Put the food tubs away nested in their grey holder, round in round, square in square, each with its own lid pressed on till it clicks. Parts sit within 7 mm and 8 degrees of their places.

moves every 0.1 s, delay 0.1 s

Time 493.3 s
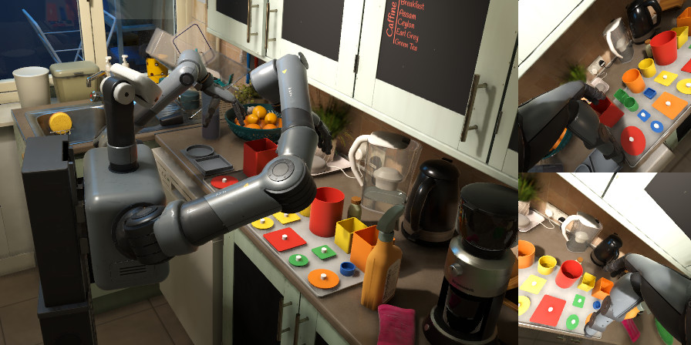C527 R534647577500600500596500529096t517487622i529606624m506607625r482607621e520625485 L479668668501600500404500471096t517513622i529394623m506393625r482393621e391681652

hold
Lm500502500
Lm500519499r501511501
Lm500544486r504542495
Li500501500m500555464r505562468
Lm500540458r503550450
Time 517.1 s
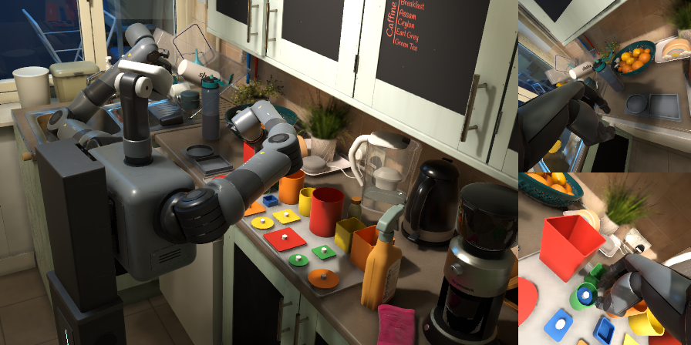C527 R516703659500600501579499561008t517529623i525563625m506544575r487541566e525643557 L424653705501600500469500405014t517475623i525433625m506456575r487460567e361666644

R517480462499504500500
R519480457499504500500
R521480453499505500500
R522480452499505500500
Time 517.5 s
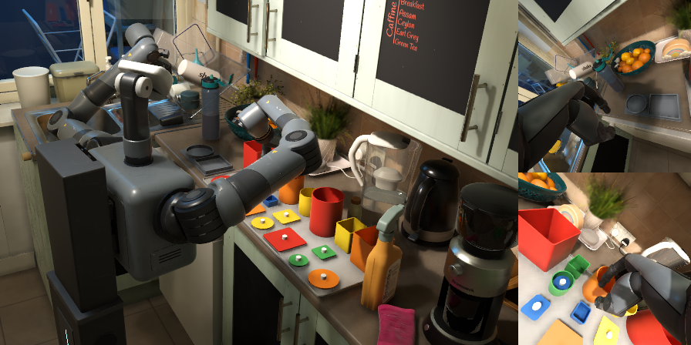C527 R523694642501600501583499556008t517529623i525563625m506544575r487541566e535635542 L424653705501600500469500405014t517475623i525433625m506456575r487460567e361666644

R521481452499505500500
R521481452499505500500
R521481452499505500500
R521481452499505500500
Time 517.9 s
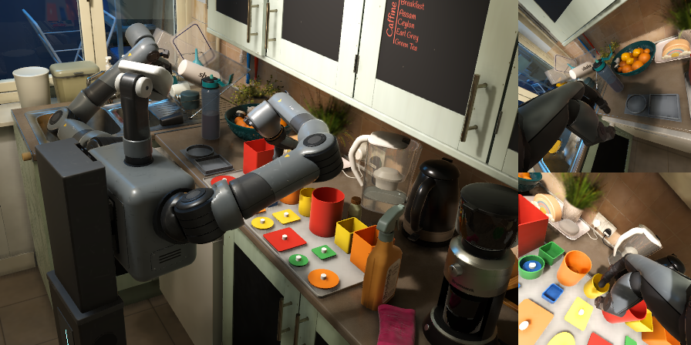C527 R532686621501600501587499550008t517529623i525563625m506544575r487541566e542630522 L424653705501600500469500405014t517475623i525433625m506456575r487460567e361666644

R522480451499505500500
R522480452499505501500
R522481452499505501500
R521481452499505500500
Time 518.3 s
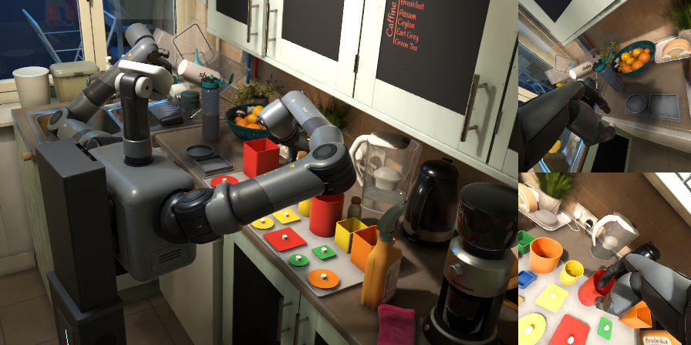C527 R541677600501600501590499543008t517529623i525563625m506544575r487541566e543627499 L424653704501600500469500405014t517475623i525433625m506456575r487460567e361666644

R521481452499505500500
R521481452500505500500
R522481452499505500500
R522481452499505501500
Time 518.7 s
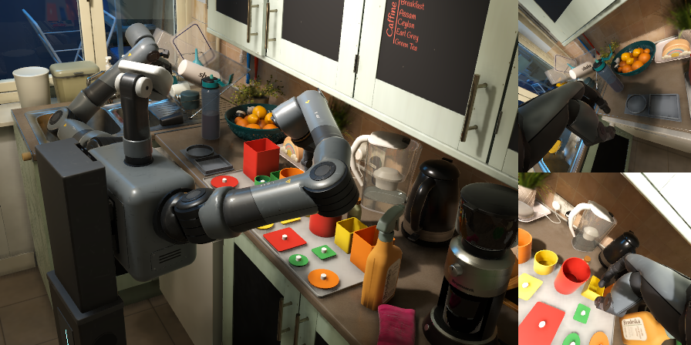C527 R550669578501600501593498537008t517529623i525563625m506544575r487541566e538628478 L424653705501600500469500405014t517475623i525433625m506456575r487460567e361666644

R522482452499505501500
R521482452500505500500
R521483453500505500500
R521484452499505500500
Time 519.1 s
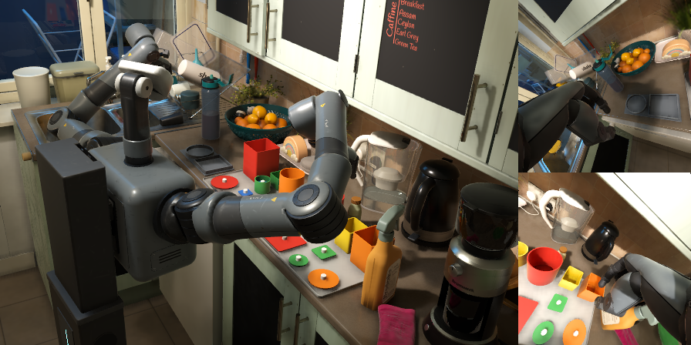C527 R559661557501600501596499529008t517529623i525563625m506544575r487541566e528630459 L424653705501600500469500405014t517475623i525433625m506456575r487460567e361666644

R521485453499505500500
R521487453500505500500
R521490453500505500500
R522493452499505500500e476510479
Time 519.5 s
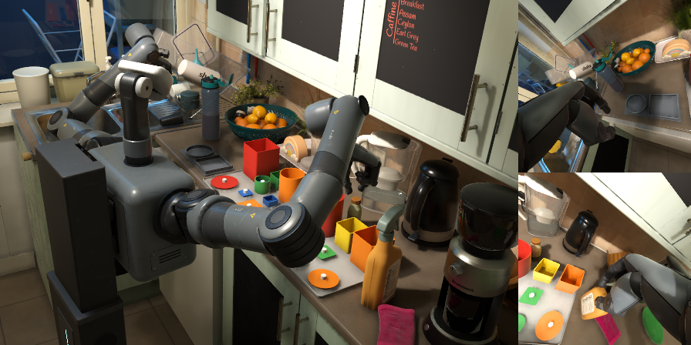C527 R568655536501600501597499522008t517529623i525563625m506544575r487541566e516633447 L424653705501600500469500405014t517475623i525433625m506456575r487460567e361666644

R521495452499505500500
R521496452500505500500
R521498453500505500500
R521499453500505500500
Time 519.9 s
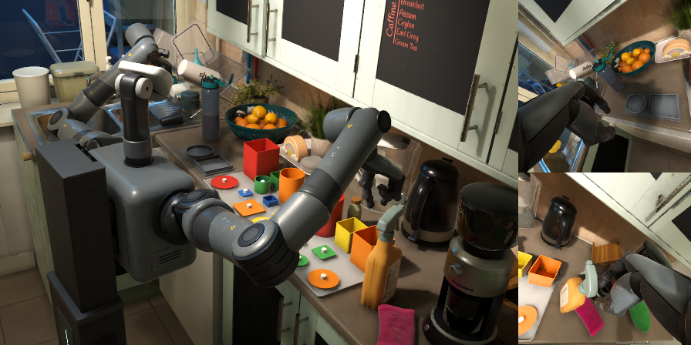C527 R577653515501600501599499515008t517529623i525563625m506544575r487541566e506637440 L424653704501600500469500405014t517475623i525433625m506456575r487460567e361666644

R521500453500505500500e485508491
R520500456499505500500
R518500460499504500500
R515500467500504500500
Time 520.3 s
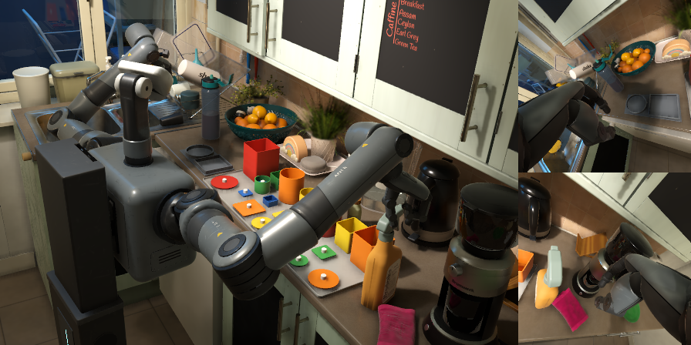C527 R585653494500600500600500508008t517529623i525563625m506544575r487541566e500640437 L424653704501600500469500405014t517475623i525433625m506456575r487460567e361666644

R511500475500503499500
R507500483
R504500490500501500500
R502500496
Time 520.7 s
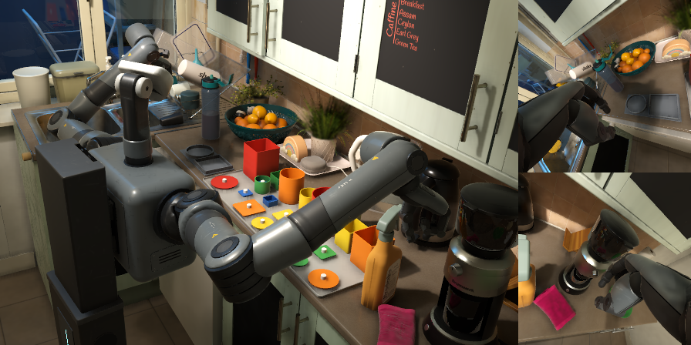C527 R589653484501600501600499505008t517529623i525563625m506544575r487541566e498640436 L424653704501600500469500405014t517475623i525433625m506456575r487460567e361666644

hold
hold
hold
hold
L501501500
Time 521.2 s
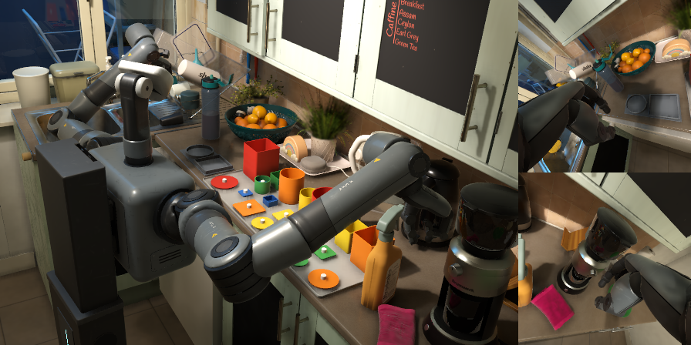C527 R590653484501600501600499504008t517529623i525563625m506544575r487541566e498640436 L424653704501600500469500405014t517475623i525433625m506456575r487460567e361666644

L504502499499500499500
L509505498498500499500e505502504
L514507498498499499500e508505506
Re501502500 L518509497497499498500e508504506
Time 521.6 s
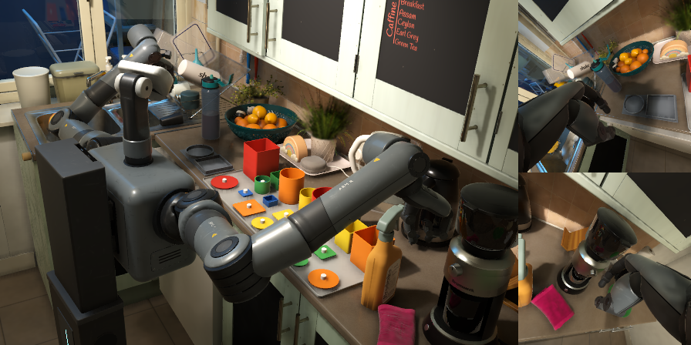C527 R590653484501600501600499504008t517529623i525563625m506544575r487541566e498639436 L428655704502600498470498405014t517475623i525433625m506456575r487460567e363667646

R500501500 L523511495496499497500e509502507
L528512493495499497500e512503509
L532512491495499498500e516505511
L535513490495498498500e518503512
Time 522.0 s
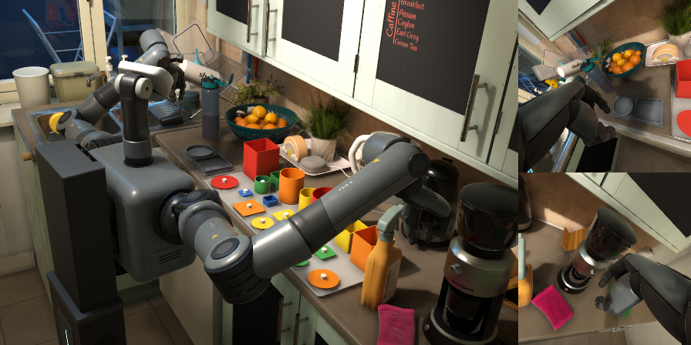C527 R590653484501600501600499504008t517529623i525563625m506544575r487541566e498640436 L440660700505599491471493405014t517475623i525433625m506456575r487460567e368668649

L538513487495498498500e519503512
L540513484495498498500e520501512
L542511481495498498500e524501513
L543510479496498499500e525498513
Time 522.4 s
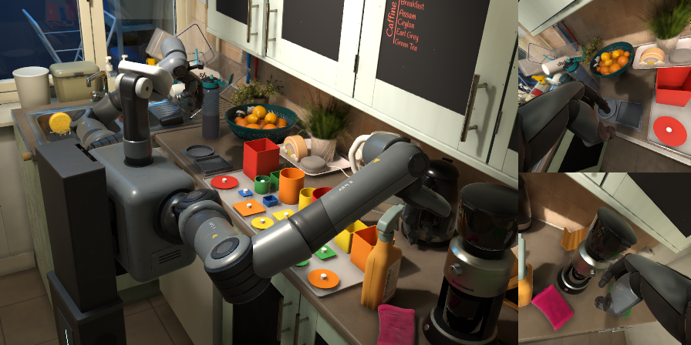C527 R590653484501600501600499504008t517529623i525563625m506544575r487541566e498640436 L458666693508598483474486405014t517475623i525433625m506456575r487460567e377669655

L543510477497498500500e525496512
L541509475498498501500
L539507474499498501500
L535507473499497501500e525490509
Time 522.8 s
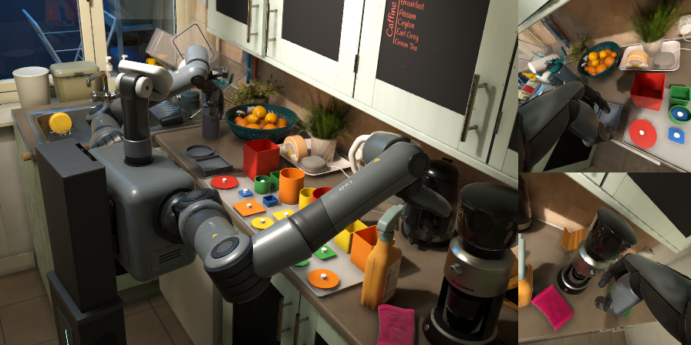C527 R590653484501600501600499504008t517529623i525563625m506544575r487541566e498640436 L476669681506598481477483404014t517475623i525433625m506456575r487460567e389666660

L532506473500496502500e524485508
Re501501500 L528505475502496502500e522484506
Re501500500 L524504477503496502500e520484504
L520504478504495502500e519482503
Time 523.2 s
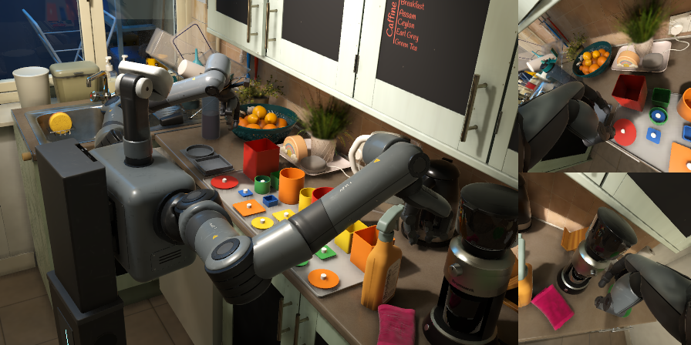C527 R590653484501600501600499504008t517529623i525563625m506544575r487541566e498641436 L489672670504599484484484403014t517475623i525433625m506456575r487460567e399659662

L517503481504495502500e518482502
L514502483504495502500e515481501
L510502486505495501500e512484500
L507502489505496501500e510485499
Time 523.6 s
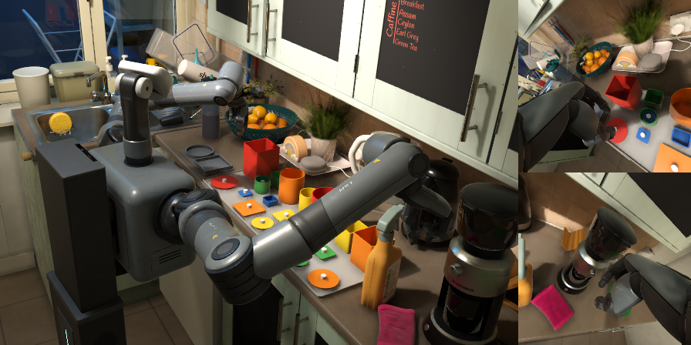C527 R590653484501600501600499504008t517529623i525563625m506544575r487541566e498641436 L495673662502600491492492401014t517475623i525433625m506456575r487460567e406651663

L505502491505496501500e508486499
L504501493504496501500e508488499
L503500495503497501500e506490499
L502500496503498501500e504492499
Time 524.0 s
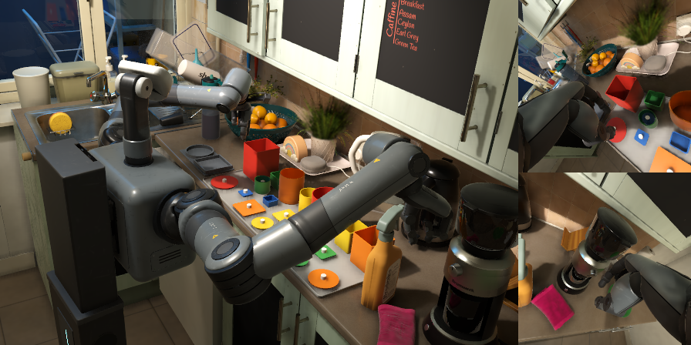C527 R590653484501600501600499504008t517529623i525563625m506544575r487541566e498641436 L497673659501600497497497400014t517475623i525433625m506456575r487460567e409647662

L501500497502499500500e502494499
L500500499501499500500e501496499
hold
hold
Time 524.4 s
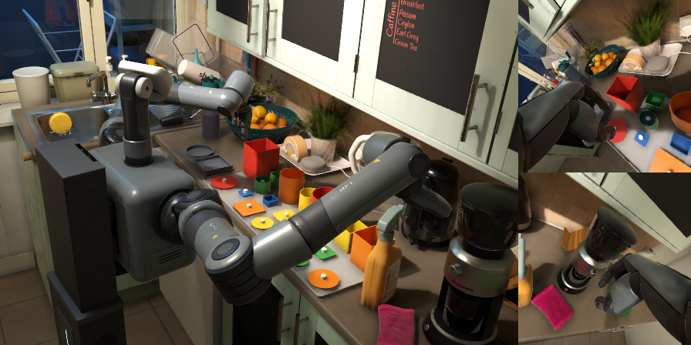C527 R590653484501600501600499504008t517529623i525563625m506544575r487541566e498641436 L497673659500600500499500400014t517475623i525433625m506456575r487460567e411644662

hold
L500511500t500499500i500502500e497499500
L500522499e495499500
L500531499t500490498i499510497m500500498r500500498e497502500
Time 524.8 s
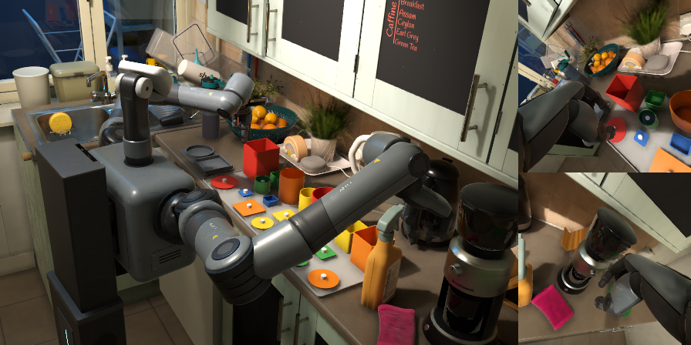C527 R590653484501600501600499504008t517529623i525563625m506544575r487541566e498641436 L497678658500600500499500400013t517475623i525434625m506456575r487460567e410643662

L501535500t500498500i500502500m500500499r500500499e498510502
L501539500t500496499i499505499e498514503
L502541499t501488497i499512496m500500498r500500498
L502540499t500501500i500501500m500500501r500500501
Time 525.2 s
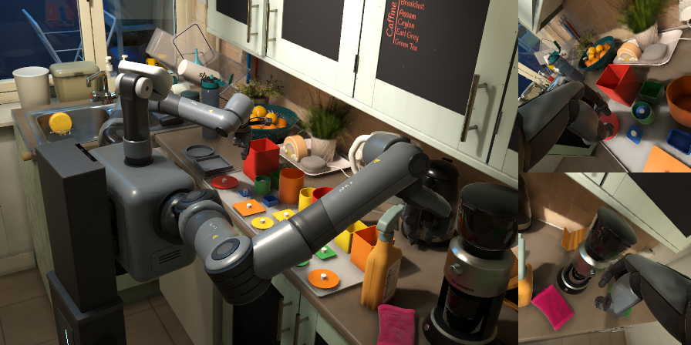C527 R590653484501600501600499504008t517529623i525563625m506544575r487541566e498641436 L498695658500600500499500400001t517467622i524443623m506456574r487460566e410649662

L501540499500501499500t500504502i501493502
L501538499t499507502
L501534499
L500527500
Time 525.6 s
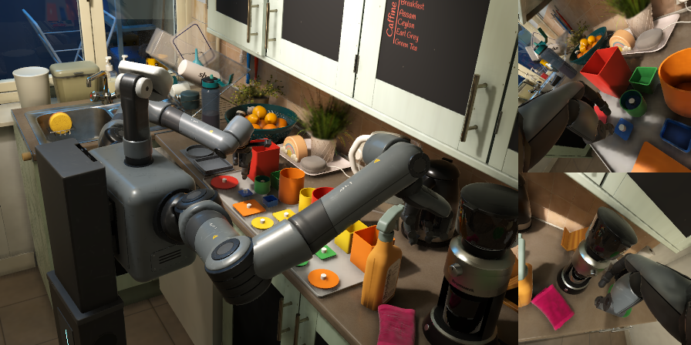C527 R590653484501600501600499504008t517529623i525563625m506544575r487541566e498641436 L498711658501600500498500400008t517471623i525437625m506456575r487460567e411656663

L500519500e502504500
L500510500e501501500
L500504500
hold
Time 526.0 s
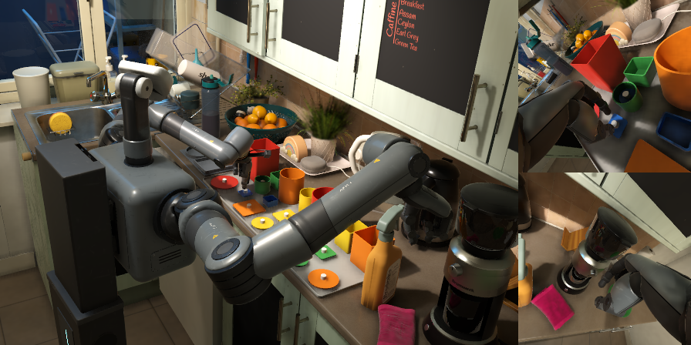C527 R590653484501600501600499504008t517529623i525563625m506544575r487541566e498641436 L499717658501600500498500400008t517471623i525436625m506456575r487460567e411657663

L500500500
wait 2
L499508499
L498515498
L499514499
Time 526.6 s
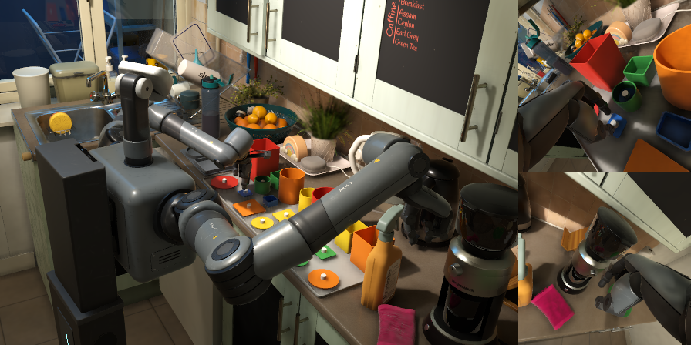C527 R590653484501600501600499504008t517529623i525563625m506544575r487541566e498641436 L498719657501600500498500400008t517471623i525436625m506456575r487460567e411659663

L500509500
L500505500
hold
hold
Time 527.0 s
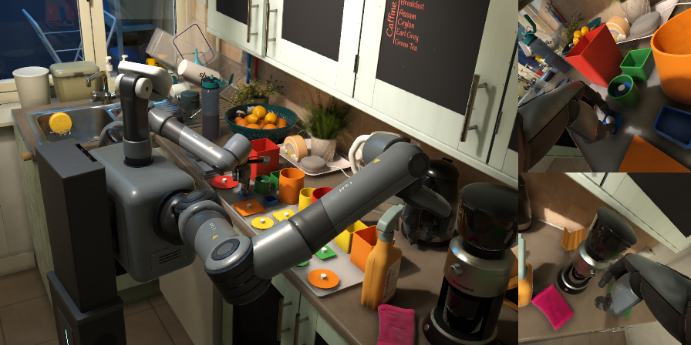C527 R589653484501600501600499504008t517529623i525563625m506544575r487541566e498641436 L498722657502600501498501400008t517471623i525437625m506456575r487460567e411660663

hold
L499502500t500496500i499504500
L499500500
Li499505500
Lt500502500i499505500
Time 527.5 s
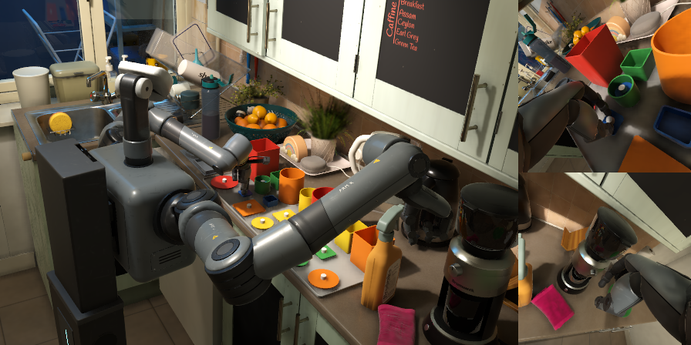C527 R590653484501600501600499504008t517529623i525563625m506544575r487541566e498641436 L498722657501600500498500400004t517468623i525440625m506456575r487460567e411660663

Lt501500500i500501500
L500501500t501494499i500505498m500500499r500500499
Lt501488497i499508496m500500497r500500497
Lt501486496i499511496
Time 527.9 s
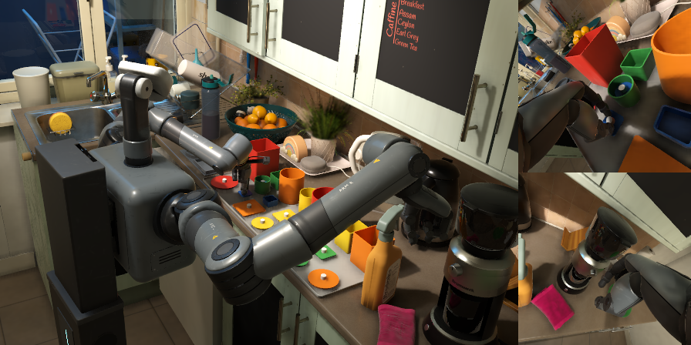C527 R590653484501600501600499504008t517529623i525563625m506544575r487541566e498641436 L498722657501600500498500400002t516467623i524442625m506456574r487460566e411660663

Li499511496m500500497r500500497
Li499512496m500500497r500500497
L500499500t503488497m500500497r500500497
L500491500m500500497r500500497
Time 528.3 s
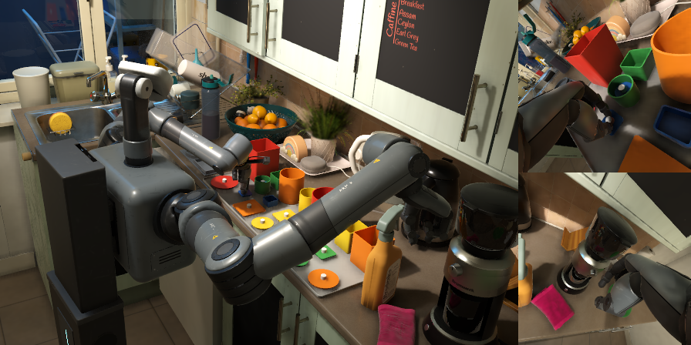C527 R590653484501600501600499504008t517529623i525563625m506544575r487541566e498641436 L498722657501600500498500400001t515466623i524442625m506456570r487460562e411660663

L500482500
L500475500t503490497i499510496m500500497r500499497
L501473500t503495499i499506498m500500497
L504475497t503496499i499504498m500500497
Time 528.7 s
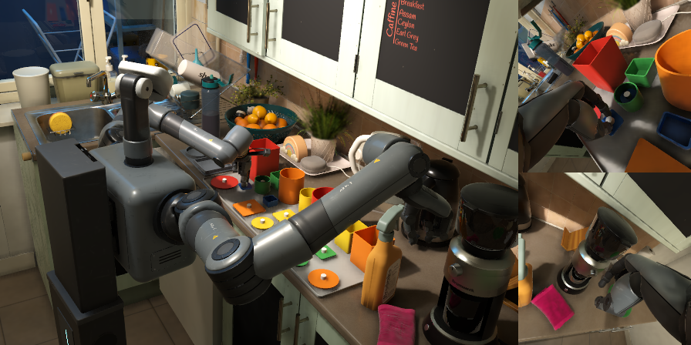C527 R590653484501600501600499504008t517529623i525563625m506544575r487541566e498641436 L498712657501600500498500400001t515466623i524442625m506456566r487459558e410656663

L508478494500499500500r500499500e512491499
L516485490500498500500e522494499
L523493485500497501500m500500501e531499499
L526500482500497501500e535497497
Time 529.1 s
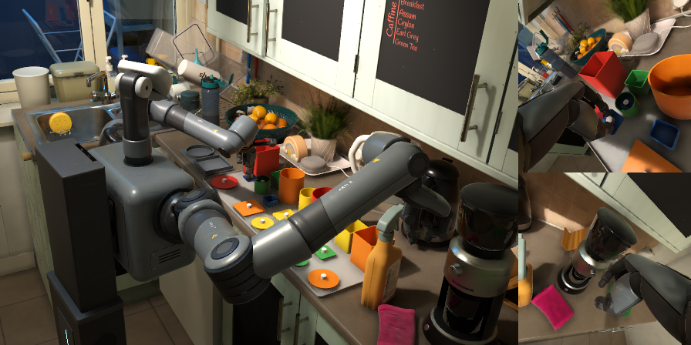C527 R589653484501600501600499504008t517529623i525563625m506544575r487541566e498641436 L504705653501600500501500400002t516467623i525441624m506456565r487458558e419654663

L527505482500497500500e534491495
L526509482500497500500t502494498i500507498e534491493
L523510484500497500500t502492498i499508498m500500499r500500499e530499493
L518511488t502491497i499509497r500499499e523506494
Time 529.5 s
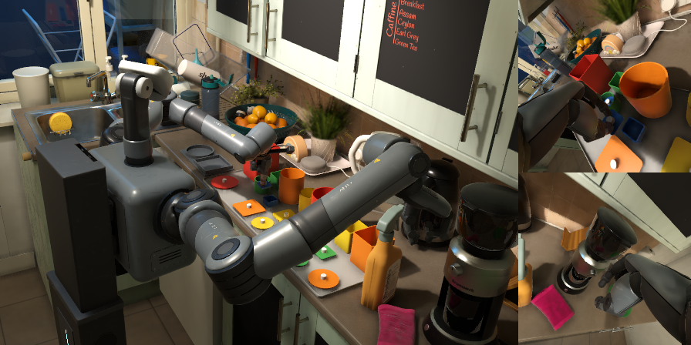C527 R590653484501600501600499504008t517529623i525563625m506544575r487541566e498641436 L516709645500600500505500400002t516467623i525442625m506456566r487458558e434652659

L511512492500499500500t502490497i499510496m500499498e514506496
L505510497t502489497i499511496
L501507499t502493498i499506498r500500499
L499505500t502495499i499504499
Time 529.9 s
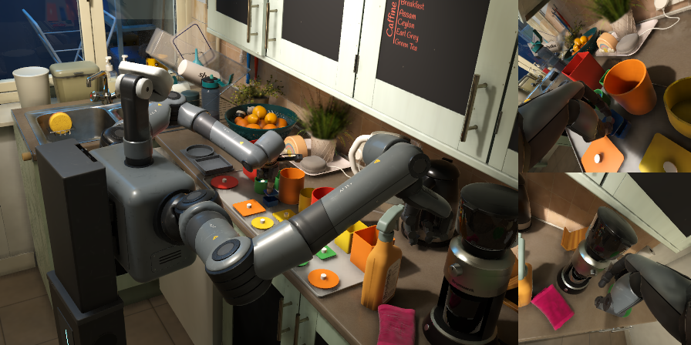C527 R590653484501600501600499504008t517529623i525563625m506544575r487541566e498641436 L519713643500600500506500400002t516466623i524442625m506455564r486457557e438654658

Lm500501501r500501501
L500501500
Lt502495499m500501502
hold
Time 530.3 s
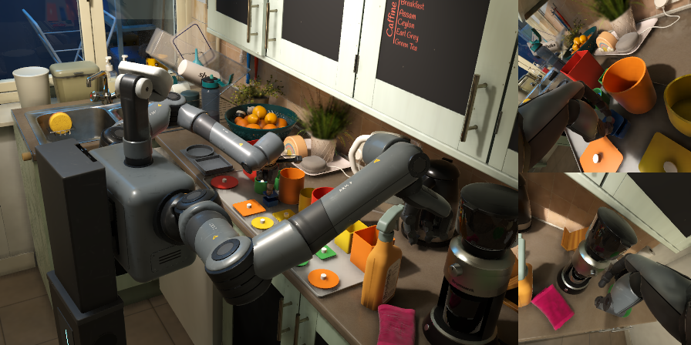C527 R590653484501600501600499504008t517529623i525563625m506544575r487541566e498641436 L519714643500600500506500400002t516467623i525441625m506456565r487458558e438654658

hold
L500504499
L501507499
L501509499
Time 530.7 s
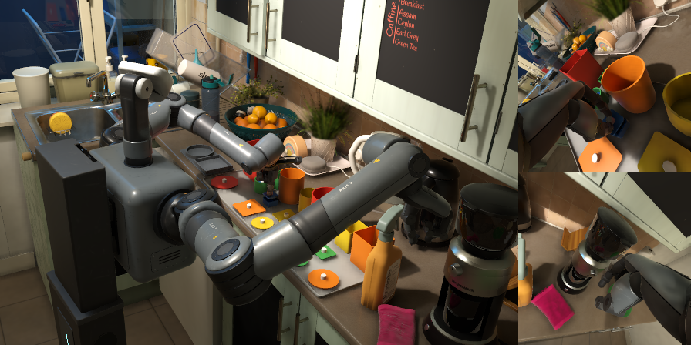C527 R590653484501600501600499504008t517529623i525563625m506544575r487541566e498641436 L519715642500600500506500400002t517467623i525441625m506456566r487458558e439655658

L500509499
L500510500
L499510501
L499514500t502494498i499507497
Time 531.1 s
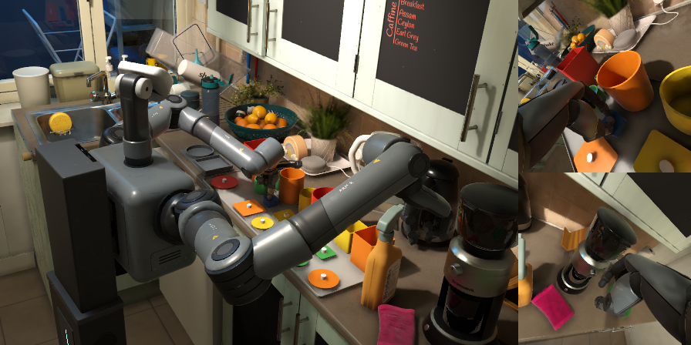C527 R589653484501600501600499504008t517529623i525563625m506544575r487541566e498641436 L519718642501600501506501400002t516467623i525441625m506456566r487458558e439656658

L499518501t502492498i499508497m500499499
L499519501t501491498i499509497m500499498r500499499
Lt502490497i499510496
Lt502489497i499512496
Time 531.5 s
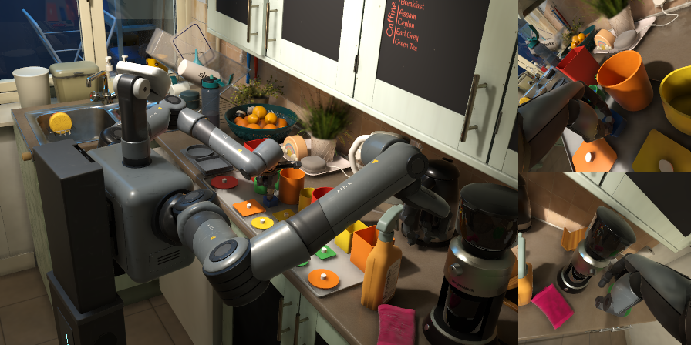C527 R589653483501600501600499504008t517529623i525563625m506544575r487541566e498641436 L519718642503600501506501400002t516467623i525442624m506455564r486457557e439657658

L499518501499500502500t502488497
hold
L499517501
L499511501
L499505501
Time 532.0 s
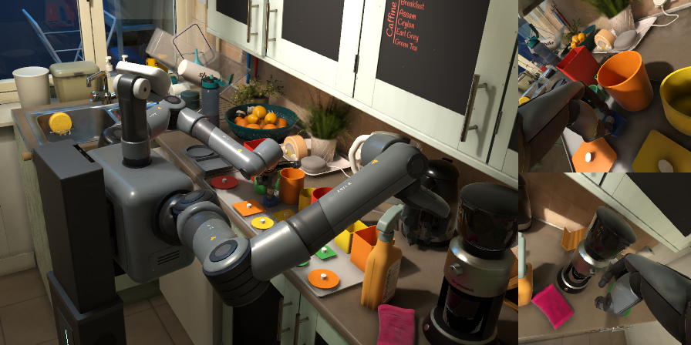C527 R589653483501600501600499504008t517529623i525563625m506544575r487541566e498641436 L519718642503600501507500400001t516466623i524442625m506455564r486457557e439657658

L499502501
L499500501
L499495500
L499490501r500500499
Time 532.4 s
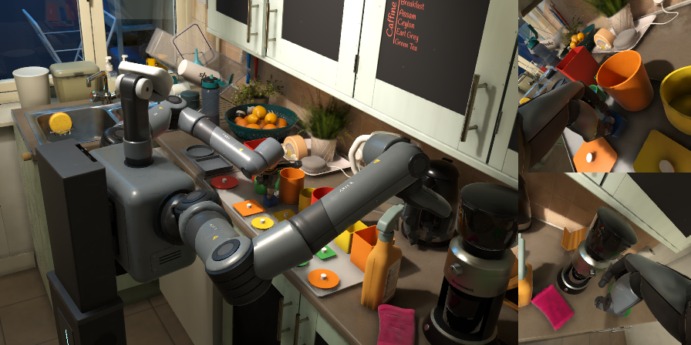C527 R590653484501600501600499504008t517529623i525563625m506544575r487541566e498641436 L519717642501600500506500400001t515466623i524442625m506455564r486457557e439657658

L499485503500503500500t503491497i499510496m500500499e494489502
L498483505500506500500t503495499i499506498
L496482509500511500500t503496499i499505498m500500501r500500501
L494482513500515500500
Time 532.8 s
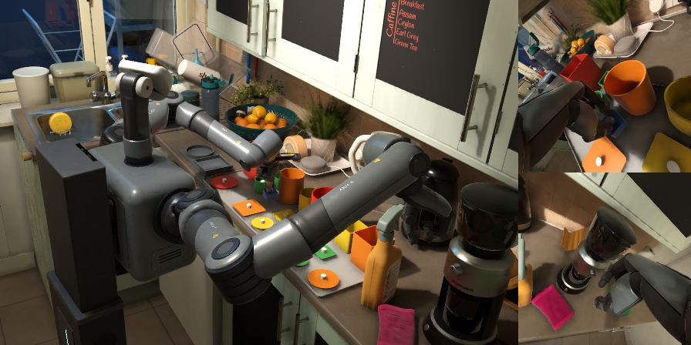C527 R590653484500600501600499504008t517529623i525563625m506544575r487541566e498640436 L518710644501600500497500400002t515467623i524442625m506455563r486457556e434652659

L494482515500517500500m500500502r500501502
L496483515500518500500t502493498
L497485515500519500500t502492498i499507498m500500499r500500499
L497488514500519500500t502494498i499506498
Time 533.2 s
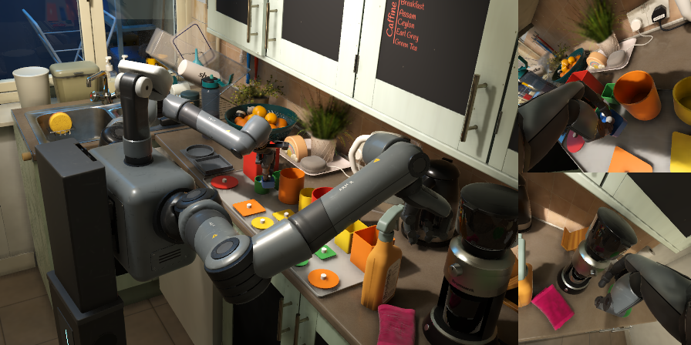C527 R590653484501600501600499504008t517529623i525563625m506544575r487541566e498640436 L516703651501600500470500405002t516467623i525442625m506455565r487458558e422648662

L498491515500519500500t502493498i499508497
L500493515500519499500t502494499i499506498
L501495514500518499500r500500501
L501496514500518500500t502493498e483493498
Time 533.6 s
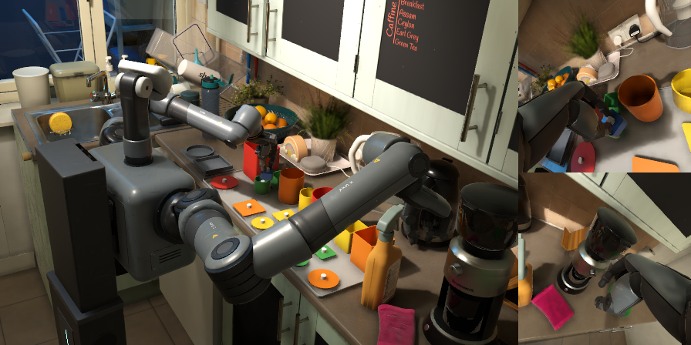C527 R590653484501600501600499504008t517529623i525563625m506544575r487541566e498640436 L516699657501600500444501417002t516467623i524442625m506455564r486457557e413647662

L502496513500519500500t502494498e484494498
L503496513500519499500m500500501
L504497513500518499500t502493498i499507497
L505499513500518500500t502492498i499508497r500500499
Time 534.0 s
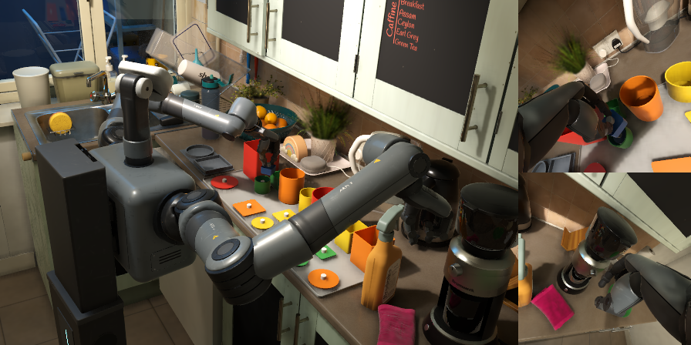C527 R590653484501600501600499504008t517529623i525563625m506544575r487541566e498641436 L518698663501600500423501436002t516467623i524442625m506455564r486457557e407645662

L507499513500519500500t502490498i499509497m500500499
L508498512500519500500t502489497i499510496
L509498512500518499500t503488497i499512496
L509500511500518499500
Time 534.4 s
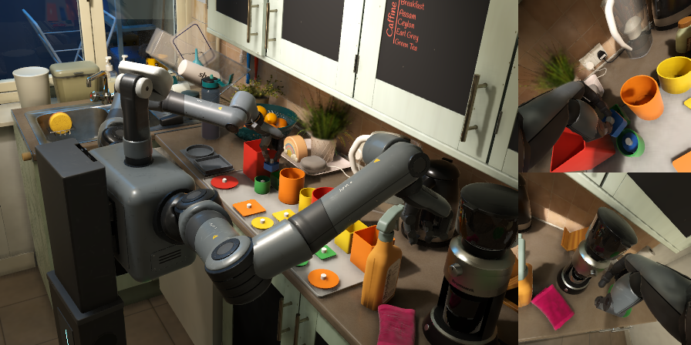C527 R590653484501600501600499504008t517529623i525563625m506544575r487541566e498641436 L521697668501600500408501460001t515466623i524442624m506455564r486458557e406646662

L510502511500519500500t504489496
L511503511500519500500
L512505510500518499500
L512507509501516499500
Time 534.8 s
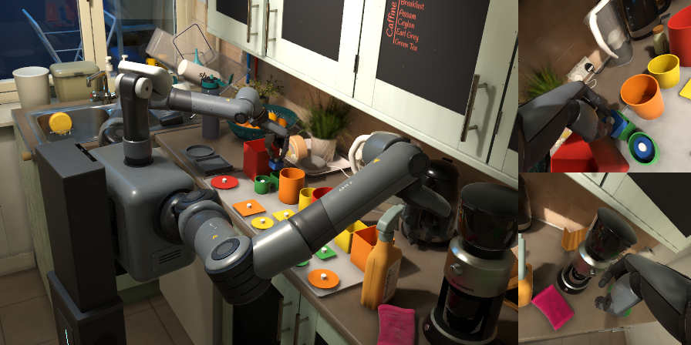C527 R590653484501600501600499504008t517529623i525563625m506544575r487541566e498641436 L526699673501600499401501487001t515466623i524443625m506455564r486458557e411647662

L509510507501512500500e514504501
L506511505500508500500e509502500
L503508502500504500500e505502500
L500504500t503490497i499509496
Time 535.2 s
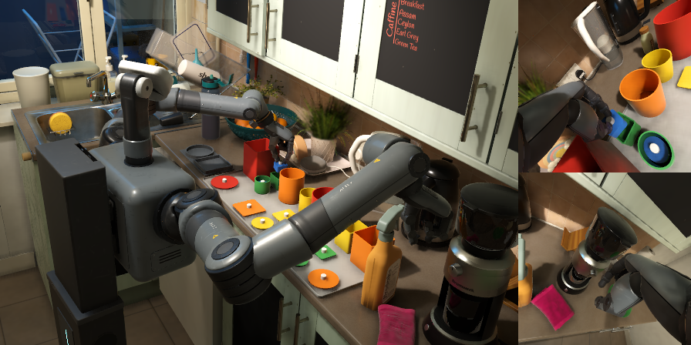C527 R590653484501600501600499504008t517529623i525563625m506544575r487541566e498641436 L530703675501600499400501501001t515466623i524443625m506455564r486458557e416649662

L499501500t503494499i500506498
Lt503496499i500504498m500500501
Lr500500501
Lm500500502
